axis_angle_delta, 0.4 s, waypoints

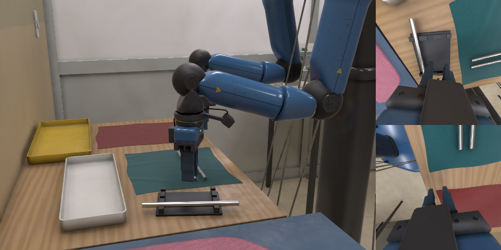R 299 -222 66, 0 0 -100, 100 -2 0, 22. L 444 177 73, 0 -1 -100, -48 -88 1, 26. Base. Camera 658 983 434, -24 -93 -28, -97 26 -1

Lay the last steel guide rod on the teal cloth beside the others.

right position: 0.0 0.0 0.0; rotation: -0.82 0.57 0.02 0.1
left position: 1.7 5.1 0.3; rotation: 0.03 -0.01 1.00 15.0
base: 0.0 0.0 0.0
